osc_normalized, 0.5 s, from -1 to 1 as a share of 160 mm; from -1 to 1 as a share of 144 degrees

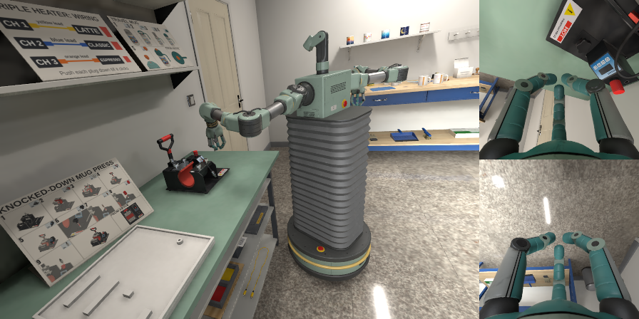R 104 -586 979, 0 0 -100, 100 -6 0, 14, tips 0 -15 147, 13 8 146, -13 7 146. L 332 543 983, 30 -23 -93, 5 97 -22, 10, tips 0 13 147, 11 -7 146, -11 -7 146. Base. Camera -711 1151 1372, 76 -54 -38, -62 -77 -15

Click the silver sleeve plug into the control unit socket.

[-0.002, 0.000, 0.000, 0.000, 0.000, 0.000, 0.80, 0.000, 0.000, 0.000, 0.000, 0.000, 0.000, 0.000, 0.000, 0.000, -0.313, 0.237, -0.021, -0.010, -0.028, 0.286, 0.85, 0.000, 0.000, 0.000, 0.000, 0.000, 0.000, 0.000, 0.000, 0.000, 0.000, 0.000, 0.000]
